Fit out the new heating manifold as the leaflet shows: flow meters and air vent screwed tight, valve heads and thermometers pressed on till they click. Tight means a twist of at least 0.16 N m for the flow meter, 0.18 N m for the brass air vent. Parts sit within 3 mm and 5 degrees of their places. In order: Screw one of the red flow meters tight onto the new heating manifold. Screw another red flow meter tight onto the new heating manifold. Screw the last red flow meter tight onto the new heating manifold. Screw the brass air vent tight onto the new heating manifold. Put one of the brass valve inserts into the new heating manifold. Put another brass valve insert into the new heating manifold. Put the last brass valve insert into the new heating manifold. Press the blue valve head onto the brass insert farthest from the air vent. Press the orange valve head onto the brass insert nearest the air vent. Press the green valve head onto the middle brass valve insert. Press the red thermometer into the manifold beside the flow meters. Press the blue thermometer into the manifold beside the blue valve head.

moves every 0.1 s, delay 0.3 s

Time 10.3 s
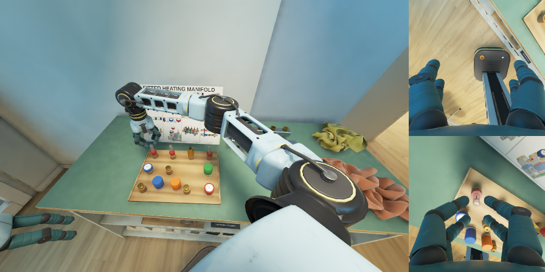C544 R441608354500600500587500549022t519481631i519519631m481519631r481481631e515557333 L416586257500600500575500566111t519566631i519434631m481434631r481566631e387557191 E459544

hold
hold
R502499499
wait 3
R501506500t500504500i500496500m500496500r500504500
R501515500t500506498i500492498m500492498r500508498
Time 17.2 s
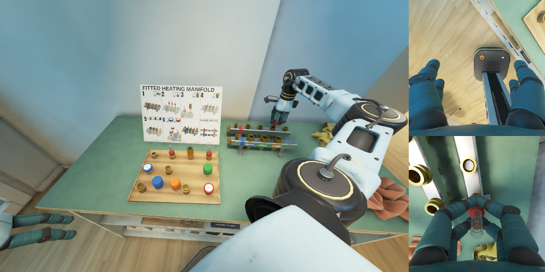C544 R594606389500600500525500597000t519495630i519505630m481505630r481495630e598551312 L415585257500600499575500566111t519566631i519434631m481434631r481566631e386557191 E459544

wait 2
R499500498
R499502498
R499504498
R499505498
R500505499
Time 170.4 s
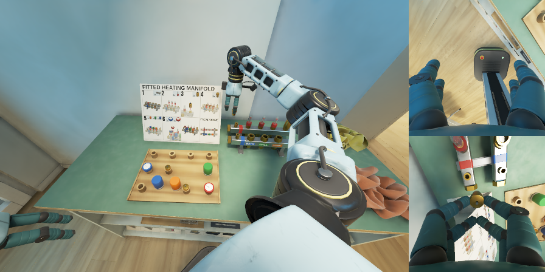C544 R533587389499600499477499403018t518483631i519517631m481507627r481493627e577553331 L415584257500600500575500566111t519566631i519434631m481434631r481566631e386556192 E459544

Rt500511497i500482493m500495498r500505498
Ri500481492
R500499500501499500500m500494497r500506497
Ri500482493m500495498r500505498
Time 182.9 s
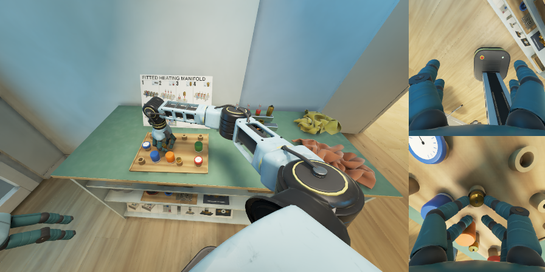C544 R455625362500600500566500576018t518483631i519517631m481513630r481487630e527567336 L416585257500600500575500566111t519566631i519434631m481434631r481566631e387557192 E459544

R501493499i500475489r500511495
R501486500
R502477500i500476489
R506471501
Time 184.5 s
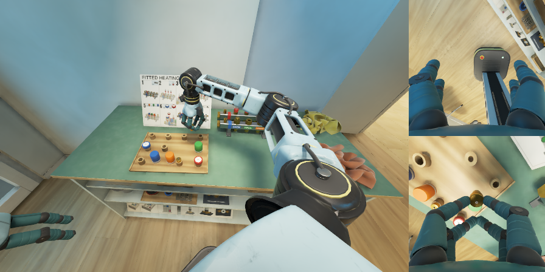C544 R493601373499600500577500564017t518483631i519516631m481506627r481494627e558558338 L416585257500600500575500566111t519566631i519434631m481434631r481566631e387557191 E459544

R573492520500510500500m500496498r500504498
R573493520500510499500i500484493
R573495520500510499500t500509497i500484494r500503499
R573497520500510499500i500485494m500497499
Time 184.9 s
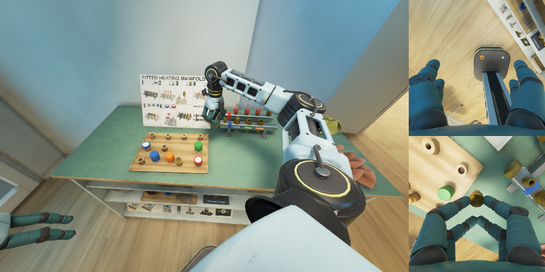C544 R515598381499600500583501556017t518483631i519516631m481506628r481494627e572556333 L416585257500600500575500566111t519566631i519434631m481434631r481566631e387557191 E459544

R573499520500510499500
R572502520500509499500r500503499
R568506519501508499500m500498499
R562510517501507499500t500508497i500486495r500502499
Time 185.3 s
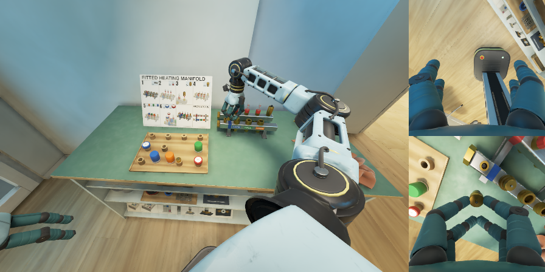C544 R538597387499600499589501546017t518483631i519516631m481506628r481493628e583554327 L415585257500600500575500566111t519566631i519434631m481434631r481566631e386557191 E459544

R547513512501506499500
R531514507
R516510503
R507505501501501500500
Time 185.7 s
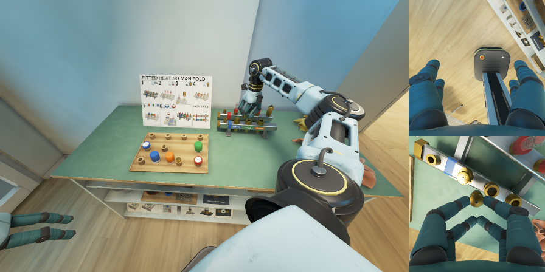C544 R559599394500600499592501538018t518483631i519516631m481507628r481493628e587552323 L415585257500600500575500566111t519566631i519434631m481434631r481566631e386557192 E459544

R502501499t500509497i500485494m500496498r500503498
hold
hold
hold
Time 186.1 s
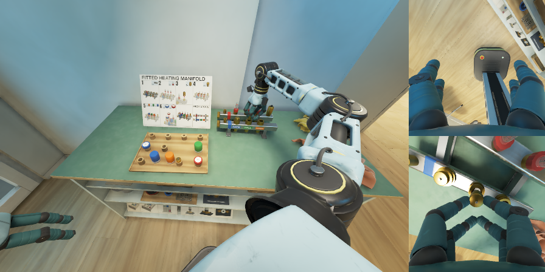C544 R565602395500600500593500536018t518483631i519516631m481507628r481493628e588553323 L415585257500600499575500566111t519566631i519434631m481434631r481566631e386557191 E459544

Rt500510496i500484493m500496498r500504498
R499499498t500510497i500483493r500505498
R498498498
Ri500482493m500495498
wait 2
Ri500484493m500496498
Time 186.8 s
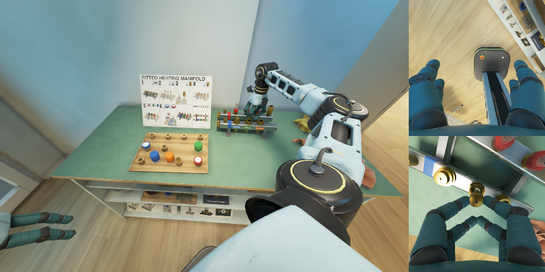C544 R565602395500600500593500536017t518483631i519516631m481506627r481494627e589552322 L415585257500600499575500566111t519566631i519434631m481434631r481566631e386557192 E459544

hold
Rt500510497i500485494m500497499r500503499
R500500498
R500501498t500509497i500486494
R500502499m500498499r500503499
R500504499i500486495r500502499
R500505499
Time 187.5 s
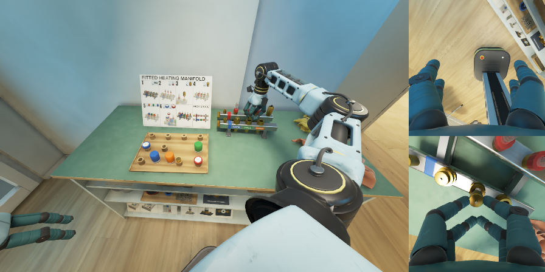C544 R565602395500600500593500536017t518483631i519516631m481506628r481493628e589552322 L415585257500600499575500566111t519566631i519434631m481434631r481566631e386557192 E459544

R500505498
R500505498
R500505498
R500505499
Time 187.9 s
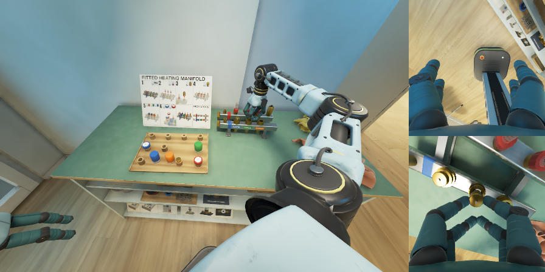C544 R565604395500600500593500536018t518483631i519516631m481507628r481493628e589553322 L415585257500600499575500566111t519566631i519434631m481434631r481566631e386557192 E459544

R500506499
R499506499
R499506498
R500505498
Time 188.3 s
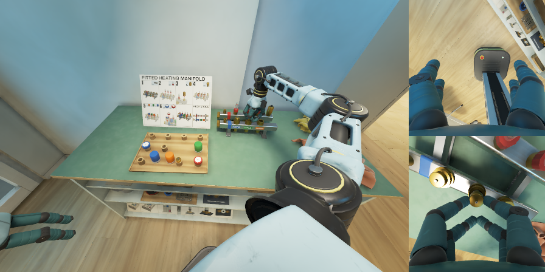C544 R565606395500600500593500536018t518483631i519516631m481507628r481493628e589553322 L415585257500600499575500566111t519566631i519434631m481434631r481566631e386557192 E459544

R500505498
R500504499
hold
hold
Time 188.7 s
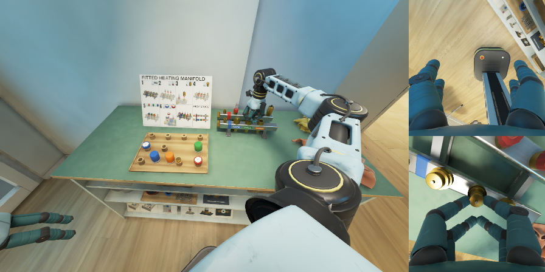C544 R565608395500600500593500536018t518483631i519517631m481507628r481493628e589553322 L415585257500600499575500566111t519566631i519434631m481434631r481566631e386557191 E459544

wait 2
Rt500504499i500493498m500499500r500501500
Rt500500501i500501500m500499500r500499500
Rt500498500i500502500m500502500r500498500
Rt500496500i500504500m500504500r500496500
Rt500492499i500507499m500512501r500489501
Rt500492499i500508499m500514502r500487502
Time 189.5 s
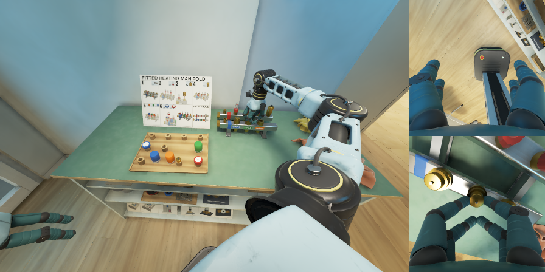C544 R565609396500600500593500536019t518482631i519517631m481507628r481493628e589553322 L415585257500600500575500566111t519566631i519434631m481434631r481566631e386557192 E459544

R500499498t500496500i500505500m500512503r500488503
Ri500502500m500508502r500492502
Rt500501500i500499500m500505501
Rt500501500i500499500
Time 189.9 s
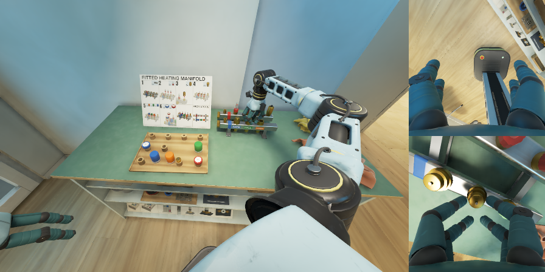C544 R565609395500600500593500536032t518476631i519523631m481515629r481485629e589553322 L415585257500600499575500566111t519566631i519434631m481434631r481566631e386557192 E459544

Rr500498500
hold
hold
R500491499
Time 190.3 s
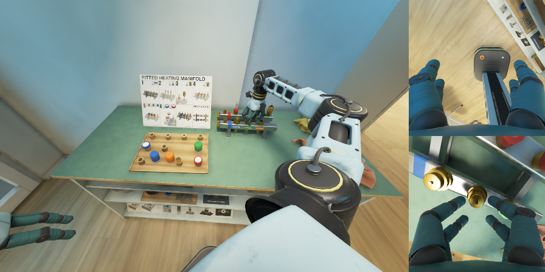C544 R565609395500600500593500536033t518475631i519525631m481524631r481476631e589553322 L415585257500600499575500566111t519566631i519434631m481434631r481566631e386557192 E459544

R497483498t500498500i500502500m500502500r500498500
R487474491
R474469483500499500500t500499500
R460473473500498500500
R450480467500497500500
R443488463499496500500
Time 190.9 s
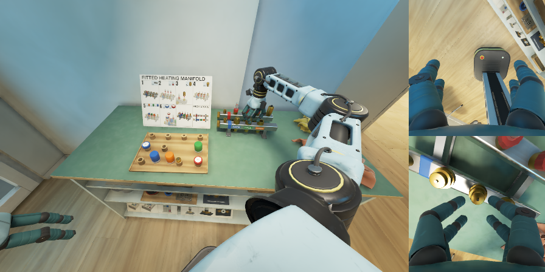C544 R564606395500600500593500536036t518474631i519526631m481525631r481475631e589553322 L415585257500600499575500566111t519566631i519434631m481434631r481566631e386557192 E459544

R440494462499495500500
R439498461499494500500
R439501460499494500500
R439503460499494501500
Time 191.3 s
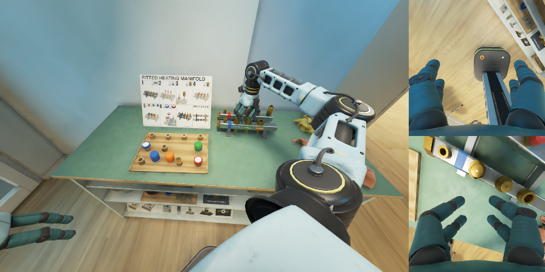C544 R550598386500600501592500538037t518474631i519527631m481526631r481474631e590552321 L415585257500600499575500566111t519566631i519434631m481434631r481566631e386557192 E459544

R439505460499494501500
R439506460499494501500e479506517
R439508460499494501500e474506519
R440509461500494501500
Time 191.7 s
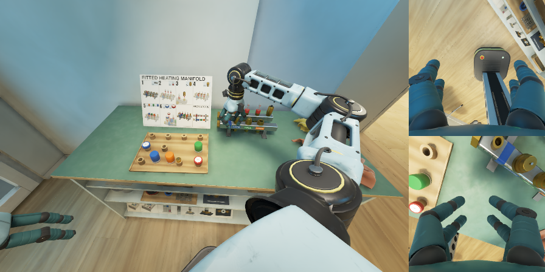C544 R531598374501600500590499544037t518474631i519527631m481526631r481474631e588553323 L415585257500600499575500566111t519566631i519434631m481434631r481566631e386557192 E459544

R440510461500493501500
R441511461500493500500
R441513461500493500500
R442516462500494501500
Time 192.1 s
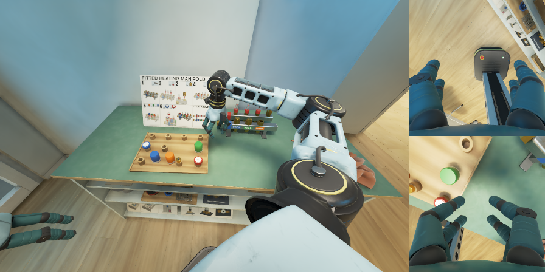C544 R512601362500600500587500549037t518474631i519527631m481526631r481474631e580555329 L415585257500600499575500566111t519566631i519434631m481434631r481566631e387557192 E459544

R443518463500494501500
R447521465499495501500
R453523469499495501500
R466522477e469508505
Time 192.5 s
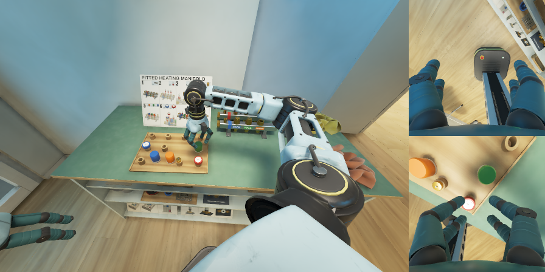C544 R493605351501600500583499556037t518474631i519527631m481526631r481474631e567559335 L416585257500600499575500566111t519566631i519434631m481434631r481566631e387557192 E459544

R479519485500498501500e481506502
R490512493
hold
hold
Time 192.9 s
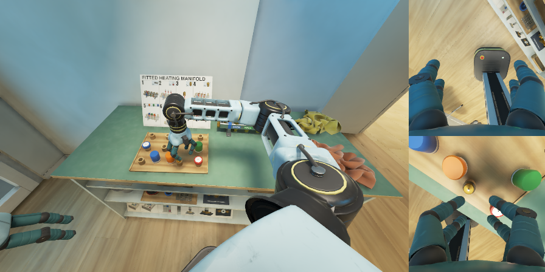C544 R478612341501600499580500560037t518474631i519527631m481526631r481474631e554563338 L416585257500600499575500566111t519566631i519434631m481434631r481566631e387557192 E459544

hold
hold
hold
hold
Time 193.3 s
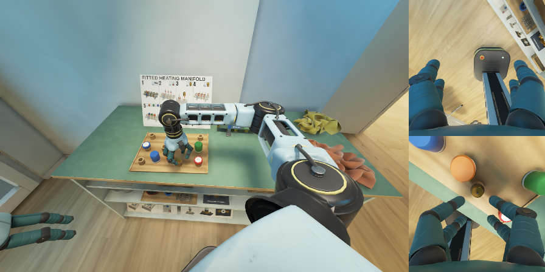C544 R475615339500600500580500561037t518474631i519527631m481526631r481474631e552564338 L416585257500600500575500566111t519566631i519434631m481434631r481566631e387557192 E459544

R501500499
R502500500
hold
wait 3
R500506499t500502500i500496500m500497500r500503500
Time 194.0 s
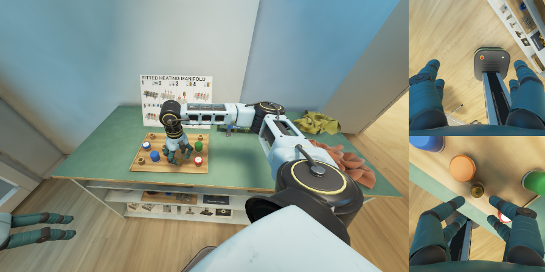C544 R476616339500600500579500561037t518474631i519527631m481526631r481474631e552564338 L416585257500600500575500566111t519566631i519434631m481434631r481566631e387557192 E459544

R500513499t500506498i500491498m500492498r500508498
R501520499t500502500i500497500m500497500r500503500
R501523500t500505500i500496500m500496500r500504500
R501520500t500505501i500497501m500497501r500502501
R501515499t500504501r500503501
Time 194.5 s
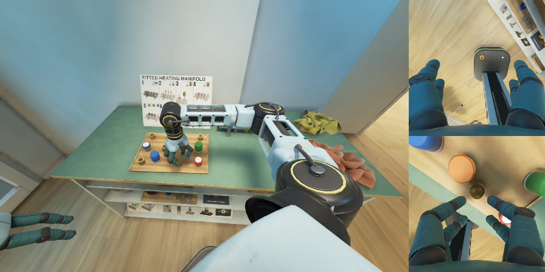C544 R475618339500600500579500561029t518477630i519522630m481522630r481478630e552565338 L416585257500600500575500566111t519566631i519434631m481434631r481566631e387557192 E459544

Rt500504500i500496500m500496500r500504500
R501504499t501500500i500495500m500496500r500504500
Rt500501500i500499500m500498500r500502500
Rt500510496i500485494m500487495r500513495
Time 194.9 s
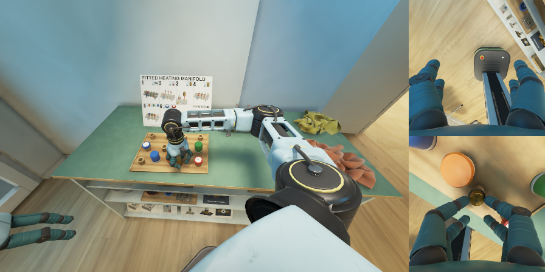C544 R476624339500600500579500561022t518481631i519519631m481519631r481480631e552567337 L416585257500600500575500566111t519566631i519434631m481434631r481566631e387557192 E459544

Rt500520491i500473486m500475487r500525487
Rt500523489i500468482m500470483r500530483
R500498499t500520491i500471484m500482489r500518489
R500493499t500519492i500471485m500485492r500515492
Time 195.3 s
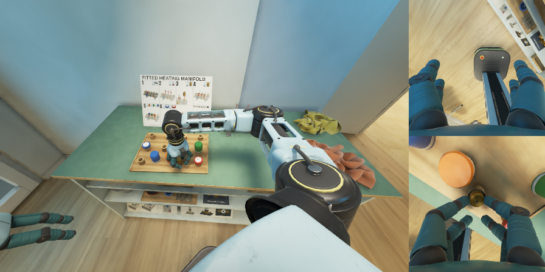C544 R476625339500600500580500561018t518483631i519517631m481512629r481488629e552567337 L416585257500600500575500566111t519566631i519434631m481434631r481566631e387557192 E459544

R500487499t500518493i500472487m500486493r500514493
R501479500i500473487m500487493
R505474501t500517493i500474487m500487493r500513493
R516467507t500516494i500475488m500488494r500512494
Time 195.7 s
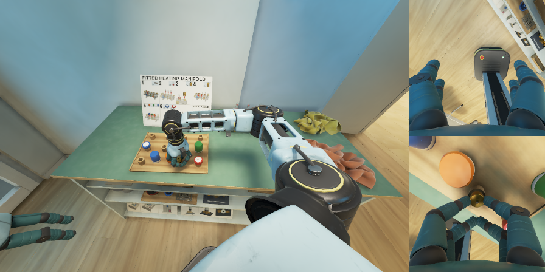C544 R476624339500600500579500561016t519484630i519517631m481505626r481494626e552567337 L416585257500600500575500566111t519566631i519434631m481434631r481566631e387557192 E459544

R529464514t500515494i500476489m500490495r500511495
R543465521t500514494i500477489r500510495
R552470526t500514495i500478490m500491496r500509496
R559475529500499499500t500513495m500492496r500508496
